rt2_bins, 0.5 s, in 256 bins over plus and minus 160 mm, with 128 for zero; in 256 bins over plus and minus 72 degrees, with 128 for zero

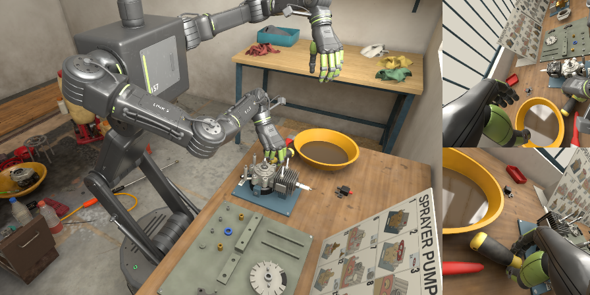R 434 124 846, 1 0 -100, 84 -55 1, 17, tips 16 29 124, 25 61 126, 7 62 125, -10 41 57, -22 42 52. L 507 257 1125, 1 0 -100, -61 80 0, 57, tips 15 -11 124, 21 -83 126, 4 -83 125, -13 -84 122, -28 -86 109. Base. Camera 627 -635 1476, -37 71 -60, 89 45 -2

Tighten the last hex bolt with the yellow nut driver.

0 113 124 147 128 128 114 248 128 128 128 128 128 128 128 128 128 128 129 127 128 128 128 128 128 128 128 128 128 101 128 128 128 128 128 128 128 128 128 128 128 128 128 128 128 128 128 128
